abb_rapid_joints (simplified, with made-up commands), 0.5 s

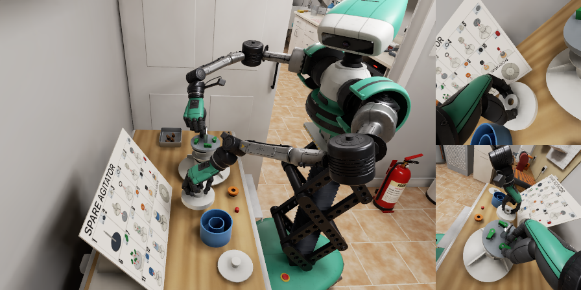R joints 95 29 -99 74 126 -59 -38, 520 -12 175, -21 5 -98, 24 97 0, 0, tips 15 36 125, 16 57 126, 7 45 64, -10 43 57, -22 41 52. L joints 98 55 -114 106 49 -51 70, 540 215 87, 1 1 -100, -100 0 -1, 30, tips 15 -22 125, 24 -68 125, 6 -67 125, -10 -43 56, -22 -42 51. Torso joints 322. Base. Camera 570 923 751, -10 -83 -56, -99 8 6
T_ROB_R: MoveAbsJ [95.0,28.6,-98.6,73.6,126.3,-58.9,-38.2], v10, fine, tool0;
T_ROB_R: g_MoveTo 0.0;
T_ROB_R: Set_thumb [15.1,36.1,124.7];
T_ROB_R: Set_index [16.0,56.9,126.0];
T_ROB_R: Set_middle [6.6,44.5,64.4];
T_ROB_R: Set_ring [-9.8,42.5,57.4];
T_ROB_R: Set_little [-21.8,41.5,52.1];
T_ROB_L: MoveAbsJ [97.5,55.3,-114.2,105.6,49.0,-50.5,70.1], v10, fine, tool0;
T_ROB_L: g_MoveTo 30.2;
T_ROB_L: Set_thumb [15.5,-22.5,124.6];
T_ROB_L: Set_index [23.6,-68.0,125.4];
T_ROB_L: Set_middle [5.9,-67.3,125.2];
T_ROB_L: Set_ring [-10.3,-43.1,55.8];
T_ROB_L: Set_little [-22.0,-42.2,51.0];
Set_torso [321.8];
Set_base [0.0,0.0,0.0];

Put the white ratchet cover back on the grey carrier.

T_ROB_R: MoveAbsJ [95.1,28.6,-98.6,73.6,126.3,-58.9,-38.1], v10, fine, tool0;
T_ROB_R: g_MoveTo 5.4;
T_ROB_R: Set_thumb [14.8,31.3,125.0];
T_ROB_R: Set_index [14.8,61.3,126.2];
T_ROB_R: Set_middle [6.6,44.6,64.8];
T_ROB_R: Set_ring [-9.9,42.7,57.4];
T_ROB_R: Set_little [-21.1,40.7,52.9];
T_ROB_L: g_MoveTo 15.6;
T_ROB_L: Set_thumb [17.0,-40.0,120.6];
T_ROB_L: Set_index [22.4,-56.3,121.7];
T_ROB_L: Set_middle [5.8,-61.9,123.3];
T_ROB_L: Set_ring [-10.5,-43.4,55.4];
T_ROB_L: Set_little [-21.3,-41.4,50.7];
